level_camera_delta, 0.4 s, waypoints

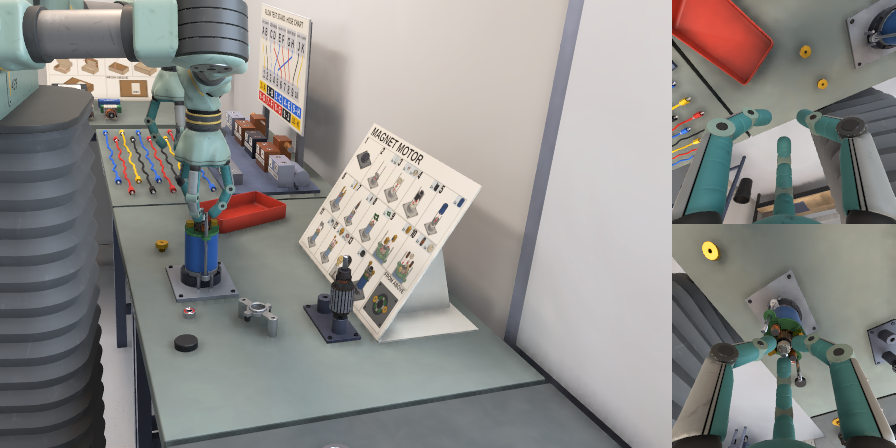R -203 434 1157, 0 100 0, 78 0 -63, 22, tips 0 -19 146, 16 9 147, -17 9 147. L -300 377 1387, 0 100 0, 41 0 -91, 34, tips 0 25 146, 21 -13 147, -22 -12 147. Base. Camera 1378, 3 36 93, 100 -8 0

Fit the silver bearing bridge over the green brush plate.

R512457486500527500519t500487501i511506500m489506500 L500500500500500500499t500500500i501500500m500500500 B500500500
